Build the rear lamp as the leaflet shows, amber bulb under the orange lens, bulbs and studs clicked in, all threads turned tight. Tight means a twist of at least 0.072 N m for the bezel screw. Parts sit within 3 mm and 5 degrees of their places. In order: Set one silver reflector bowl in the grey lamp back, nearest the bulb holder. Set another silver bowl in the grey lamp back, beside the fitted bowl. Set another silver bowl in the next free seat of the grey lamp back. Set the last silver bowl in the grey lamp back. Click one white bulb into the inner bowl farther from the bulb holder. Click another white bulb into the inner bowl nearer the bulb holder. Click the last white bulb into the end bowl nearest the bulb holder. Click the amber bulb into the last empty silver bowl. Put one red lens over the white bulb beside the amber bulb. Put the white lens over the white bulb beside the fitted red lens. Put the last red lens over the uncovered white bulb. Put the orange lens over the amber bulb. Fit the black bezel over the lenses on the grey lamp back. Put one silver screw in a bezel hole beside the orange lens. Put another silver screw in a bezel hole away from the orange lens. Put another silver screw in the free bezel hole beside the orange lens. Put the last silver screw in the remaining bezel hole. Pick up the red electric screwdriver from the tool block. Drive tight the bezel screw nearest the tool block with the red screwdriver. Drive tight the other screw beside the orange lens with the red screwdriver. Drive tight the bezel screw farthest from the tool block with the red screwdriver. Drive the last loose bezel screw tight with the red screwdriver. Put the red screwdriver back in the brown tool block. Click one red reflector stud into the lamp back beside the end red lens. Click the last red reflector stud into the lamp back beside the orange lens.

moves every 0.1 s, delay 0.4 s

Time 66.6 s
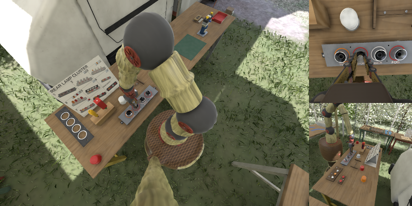C567 R459704334500600500564500577023e496543302

R501499500
hold
hold
R501503500
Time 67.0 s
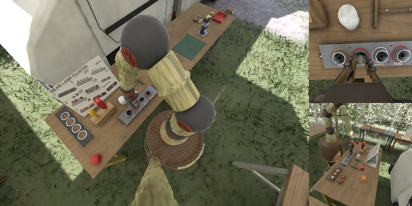C567 R459708334500600500564500577023e494545304

R501507500
R502510500
R502512500
R502513500
R502512500
R502508500
